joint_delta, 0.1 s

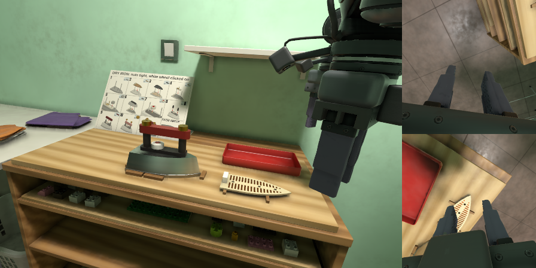R joints -12 9 -20 108 46 -96 100, 334 -215 204, 0 0 -100, -82 57 0, 42. L joints -6 -6 -14 98 -68 -98 -119, 324 62 201, 0 0 -100, -33 -94 0, 42. Torso joints 730. Base. Camera 366 346 321, 43 -85 -31, -88 -47 7

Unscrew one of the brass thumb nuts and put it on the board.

R502501498499500500502500 L501499502500500500499500 B530541446
